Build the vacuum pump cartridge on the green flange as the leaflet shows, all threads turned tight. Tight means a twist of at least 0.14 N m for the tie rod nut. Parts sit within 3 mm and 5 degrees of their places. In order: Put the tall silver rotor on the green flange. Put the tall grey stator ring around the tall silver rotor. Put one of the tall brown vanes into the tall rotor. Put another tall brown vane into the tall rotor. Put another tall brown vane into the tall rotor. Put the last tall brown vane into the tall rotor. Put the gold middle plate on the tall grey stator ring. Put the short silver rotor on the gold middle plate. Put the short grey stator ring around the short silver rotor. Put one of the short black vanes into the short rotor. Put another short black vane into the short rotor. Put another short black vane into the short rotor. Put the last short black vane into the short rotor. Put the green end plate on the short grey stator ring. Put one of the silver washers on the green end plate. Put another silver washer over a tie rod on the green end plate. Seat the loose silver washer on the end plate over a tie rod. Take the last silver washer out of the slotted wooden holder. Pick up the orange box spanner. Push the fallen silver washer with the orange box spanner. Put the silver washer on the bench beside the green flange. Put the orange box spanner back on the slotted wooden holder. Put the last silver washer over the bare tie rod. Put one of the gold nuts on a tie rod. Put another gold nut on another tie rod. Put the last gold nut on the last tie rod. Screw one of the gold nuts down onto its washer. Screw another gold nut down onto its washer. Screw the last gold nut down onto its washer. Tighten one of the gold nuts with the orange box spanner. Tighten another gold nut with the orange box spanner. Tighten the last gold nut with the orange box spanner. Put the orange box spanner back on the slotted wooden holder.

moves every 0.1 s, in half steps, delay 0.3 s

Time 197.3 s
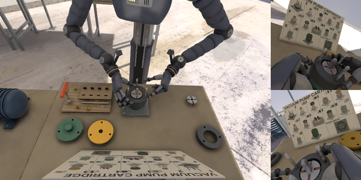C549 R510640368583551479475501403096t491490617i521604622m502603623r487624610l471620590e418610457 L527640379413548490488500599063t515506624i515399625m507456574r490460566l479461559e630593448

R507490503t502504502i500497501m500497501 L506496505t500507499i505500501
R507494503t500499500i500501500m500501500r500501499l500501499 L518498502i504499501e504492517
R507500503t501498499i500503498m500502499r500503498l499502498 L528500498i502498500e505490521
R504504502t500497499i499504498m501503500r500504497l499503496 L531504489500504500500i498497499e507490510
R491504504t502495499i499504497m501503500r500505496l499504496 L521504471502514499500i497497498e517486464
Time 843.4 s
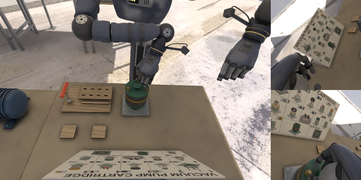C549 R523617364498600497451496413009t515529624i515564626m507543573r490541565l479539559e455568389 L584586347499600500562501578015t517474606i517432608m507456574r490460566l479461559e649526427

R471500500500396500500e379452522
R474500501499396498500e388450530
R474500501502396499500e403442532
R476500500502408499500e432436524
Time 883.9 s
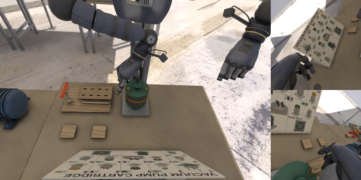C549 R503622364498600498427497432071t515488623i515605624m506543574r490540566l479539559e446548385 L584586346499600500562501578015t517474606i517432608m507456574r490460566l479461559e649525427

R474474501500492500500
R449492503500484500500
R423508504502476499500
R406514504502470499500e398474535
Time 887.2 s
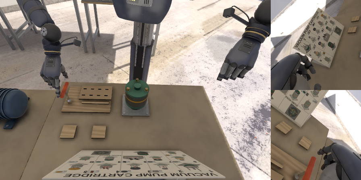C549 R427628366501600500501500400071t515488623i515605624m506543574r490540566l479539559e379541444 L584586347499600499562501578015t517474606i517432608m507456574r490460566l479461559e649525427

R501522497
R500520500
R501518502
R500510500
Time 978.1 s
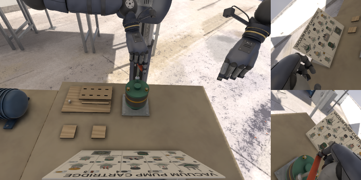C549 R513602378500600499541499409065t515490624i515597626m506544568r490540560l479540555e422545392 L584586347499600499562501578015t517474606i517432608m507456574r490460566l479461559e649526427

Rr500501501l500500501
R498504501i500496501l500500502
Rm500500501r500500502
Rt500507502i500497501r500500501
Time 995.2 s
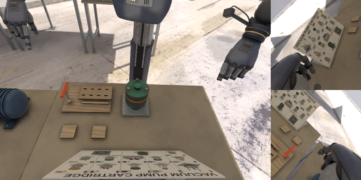C549 R404585389500600500520500402071t515488623i515606624m506543574r490540566l478539560e380540490 L584586347499600499562501578015t517474606i517432608m507456574r490460566l479461559e649526427

hold
hold
hold
hold
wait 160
done
